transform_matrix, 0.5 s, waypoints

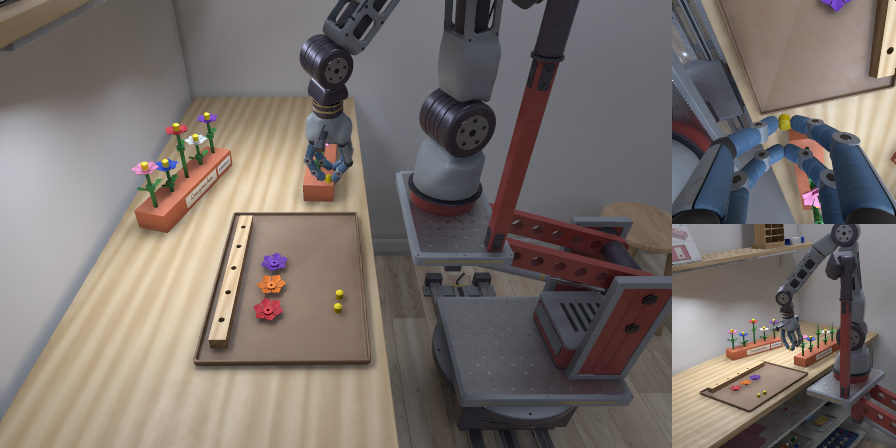R 575 60 149, -3 -17 -99, 98 -19 0, 11, tips 18 -13 147, 18 14 147, -18 6 146, -18 -7 146. Base. Camera 576 927 658, -1 -80 -60, -100 1 1
matrix: 0.189 0.981 -0.033 0.575 0.967 -0.192 -0.166 0.060 -0.170 -0.001 -0.986 0.149; gripper: 0.011; thumb: 0.018 -0.013 0.147; index: 0.018 0.014 0.147; middle: -0.018 0.006 0.146; ring: -0.018 -0.007 0.146
base: 0.000 0.000 0.000

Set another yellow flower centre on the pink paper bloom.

matrix: 0.081 0.997 -0.015 0.592 0.981 -0.082 -0.177 -0.042 -0.177 0.000 -0.984 0.200; gripper: 0.000; thumb: 0.018 -0.008 0.145; index: 0.018 0.008 0.145; middle: -0.018 0.001 0.144; ring: -0.018 -0.002 0.144
